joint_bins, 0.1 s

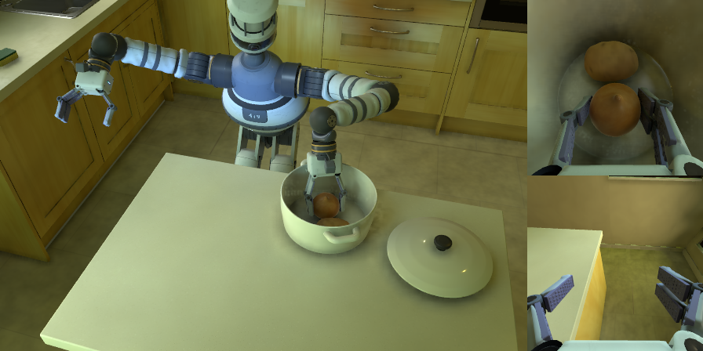R joints 155 58 78 92 -95 -66 -148, 570 -320 217, 83 5 -56, 7 -100 0, 120. L joints 140 53 76 90 -95 -85 -123, 542 340 42, 42 17 -89, 37 -93 0, 71. Torso joints 387. Camera 1428 447 945, -71 -22 -67, -28 96 -2

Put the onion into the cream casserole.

128 128 128 128 128 128 128 255 128 128 128 128 128 129 128 187 128
